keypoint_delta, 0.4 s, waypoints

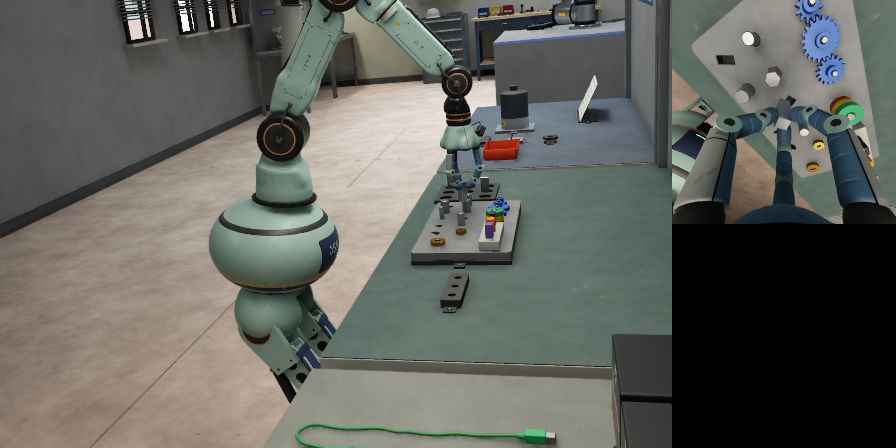R 261 477 1816, -1 100 1, 26 1 -97, 14, tips 0 -16 146, 14 8 146, -11 7 146. Base. Camera 572, -3 29 96, 99 11 0

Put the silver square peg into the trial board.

R496527484504500484496499511t500511495i485490491m512494493 B500500500
